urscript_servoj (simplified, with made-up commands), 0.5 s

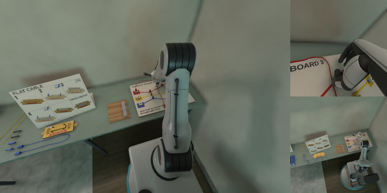R joints 14 33 110 -112 23 127, 699 -214 842, 16 -5 -99, 69 -70 15, 14, tips 24 42 154, 24 92 157, 9 61 105, -14 57 94, -31 55 85. Torso joints 518. Base. Camera 13 134 1580, 59 -18 -79, -29 -96 0
servoj([0.2422, 0.5847, 1.9146, -1.9557, 0.3960, 2.2148])
rq_move(229)
set_thumb([0.024, 0.042, 0.154])
set_index([0.024, 0.092, 0.157])
set_middle([0.009, 0.061, 0.105])
set_ring([-0.014, 0.057, 0.094])
set_little([-0.031, 0.055, 0.085])
set_torso([0.518])
set_base([0.000, 0.000, 0.0000])

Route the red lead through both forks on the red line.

servoj([0.1038, 0.7349, 1.6876, -1.4434, 0.8259, 1.8722])
set_middle([0.009, 0.062, 0.105])
set_little([-0.030, 0.056, 0.084])
